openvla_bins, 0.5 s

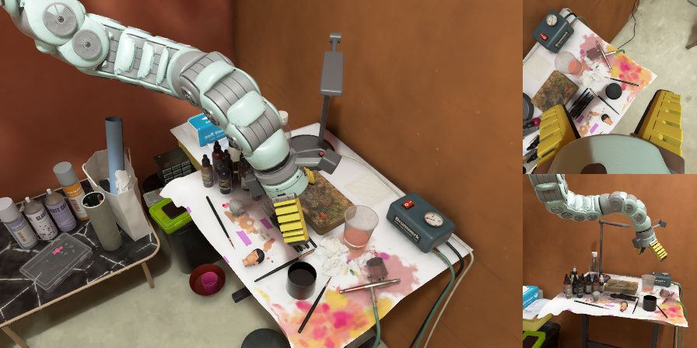R 71 63 633, 44 70 56, -17 68 -71, 87. Camera 1406, 0 -72 -69

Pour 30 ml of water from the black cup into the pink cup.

128 151 150 128 128 128 254
